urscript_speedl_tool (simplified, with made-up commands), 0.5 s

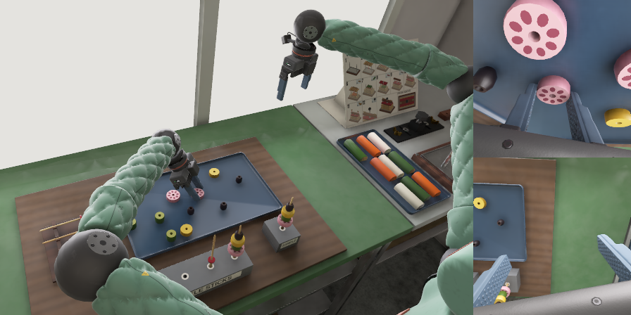R 253 611 1000, 0 100 0, 73 0 69, 110. L -18 900 799, 49 87 -7, 14 0 99, 39. Base. Camera 1809, 8 67 73, 99 -12 0

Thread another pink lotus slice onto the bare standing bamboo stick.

right: speedl(in_tool([0.000, 0.001, 0.000, 0.00, 0.00, 0.00]), a=5)
right: rq_move(0)
left: speedl(in_tool([-0.007, 0.000, -0.013, 0.00, 0.00, 0.00]), a=5)
left: rq_move(177)
set_base([0.000, 0.000, 0.000])
